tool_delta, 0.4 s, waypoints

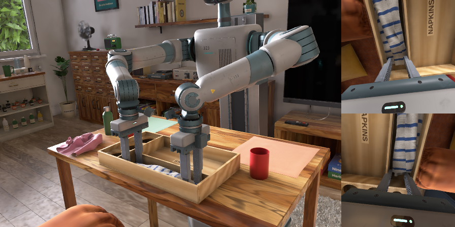R -157 438 908, -1 100 -1, -64 -2 -77, 44. L 37 434 746, -1 100 -1, 64 2 77, 44. Base. Camera 460, -2 28 96, 100 6 0

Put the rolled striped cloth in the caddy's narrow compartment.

R502500503500500500501 L500500500
